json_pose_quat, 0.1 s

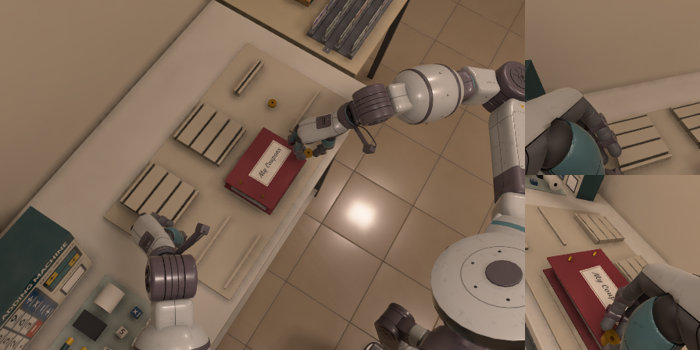R 653 -169 90, -1 -1 -100, 80 60 -1, 16, tips 21 39 153, 34 75 155, 9 76 155. L 739 260 207, -2 -46 -89, -99 -14 9, 17, tips 21 -39 153, 30 -76 155, 6 -76 155. Base. Camera 413 494 1386, 20 -37 -91, -76 -64 9
{"right": {"position": [0.653, -0.169, 0.090], "rotation": [0.002, -0.448, -0.894, 0.004], "gripper": 0.016, "thumb": [0.021, 0.039, 0.153], "index": [0.034, 0.075, 0.155], "middle": [0.009, 0.076, 0.155]}, "left": {"position": [0.739, 0.260, 0.207], "rotation": [0.187, 0.742, -0.627, 0.147], "gripper": 0.017, "thumb": [0.021, -0.039, 0.153], "index": [0.030, -0.076, 0.155], "middle": [0.006, -0.076, 0.155]}, "base": [0.000, 0.000, 0.000]}

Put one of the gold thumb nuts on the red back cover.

{"right": {"position": [0.656, -0.142, 0.092], "rotation": [0.003, -0.372, -0.928, 0.000], "gripper": 0.002, "thumb": [0.022, 0.050, 0.150], "index": [0.033, 0.069, 0.153], "middle": [0.009, 0.072, 0.153]}, "left": {"rotation": [0.187, 0.742, -0.627, 0.146], "gripper": 0.016}}
